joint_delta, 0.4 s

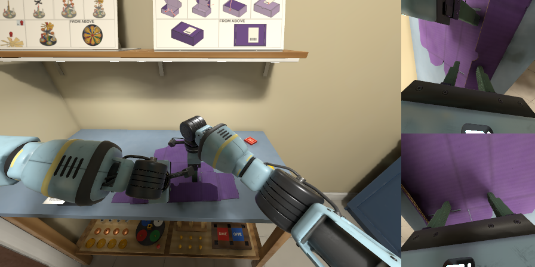R joints 105 -8 -59 47 53 -100 -46, 621 24 15, 0 0 -100, 100 4 0, 86. L joints 133 31 -111 121 53 -76 11, 533 115 55, 57 2 -82, -82 -3 -57, 40. Torso joints 306. Base. Camera 232 0 465, 83 0 -56, 0 -100 0

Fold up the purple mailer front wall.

R494498497490499507495501 L483493480484461515515501 T501 B500500500
